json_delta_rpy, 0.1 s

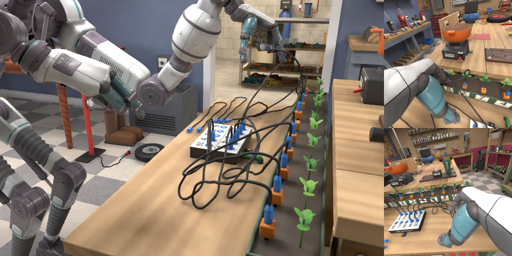R 702 -296 196, 17 63 -76, 97 -25 1, 50, tips 21 9 154, 21 106 155, 9 55 93. L 903 178 235, 19 -34 -92, -81 -58 4, 72, tips 21 3 153, 21 -124 154, 8 -54 93. Base. Camera 1084 -857 409, -35 86 -37, 93 37 0

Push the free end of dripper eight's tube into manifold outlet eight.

{"left": {"position": {"x": -1.7, "y": 1.5, "z": -0.5}, "rotation": {"roll": -1.4, "pitch": -0.8, "yaw": -3.6}, "index": {"index_x": 0.0, "index_y": 1.2, "index_z": 0.1}}}
